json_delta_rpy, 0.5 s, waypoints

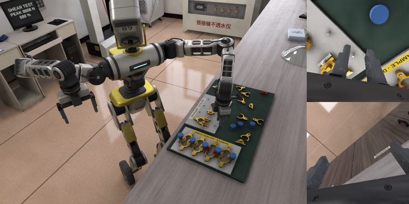R 292 -362 297, 0 0 -100, 0 100 0, 110. L 462 251 61, 0 0 -100, 89 -46 0, 27. Base. Camera 1043 -392 881, -70 34 -63, 49 87 -8

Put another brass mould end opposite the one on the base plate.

{"right": {"position": {"x": 0.0, "y": 0.0, "z": -0.1}}, "left": {"position": {"x": 117.9, "y": 74.8, "z": -1.9}, "rotation": {"roll": 0.1, "pitch": -0.3, "yaw": 36.1}}}
